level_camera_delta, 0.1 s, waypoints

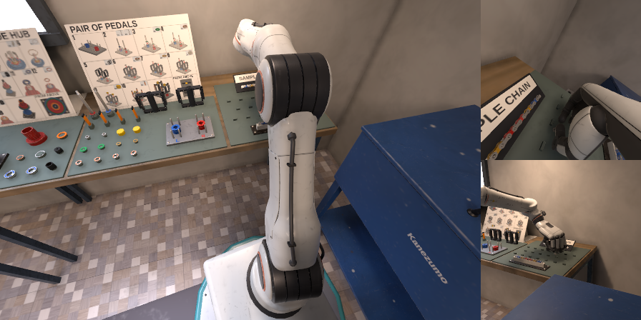R 153 502 750, 2 100 6, 97 -3 24, 0, tips 24 53 154, 26 79 157, 9 62 105, -14 57 94, -31 55 85. Base. Camera 510, -1 78 62, 100 1 0

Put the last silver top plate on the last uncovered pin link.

R499500500500500500500t500504501i500495500m500500499r500500500l501499499 B500500500
